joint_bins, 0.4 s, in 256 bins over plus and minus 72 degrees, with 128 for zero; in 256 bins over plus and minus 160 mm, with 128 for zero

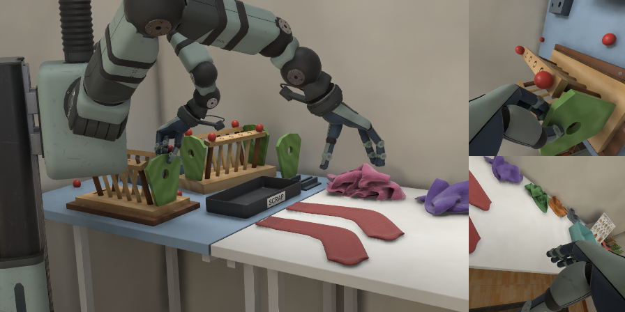R joints 164 50 12 111 39 -7 -42, 503 -358 252, -1 0 -100, 100 0 -1, 81, tips 13 -10 103, 18 89 104, 3 90 105, -11 90 102. L joints 141 17 14 127 52 -52 96, 260 281 150, -36 -30 -89, 62 -78 1, 7, tips 13 -26 105, 20 -46 106, 5 -46 105, -8 -36 47. Torso joints 725. Base. Camera 8 -1468 531, 24 95 -21, 97 -25 -4

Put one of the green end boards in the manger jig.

128 128 128 128 128 128 128 255 128 128 128 128 128 128 128 128 128 128 128 128 133 127 128 129 130 124 126 35 128 129 128 128 126 128 128 126 128 128 128 128 128 128 128 128
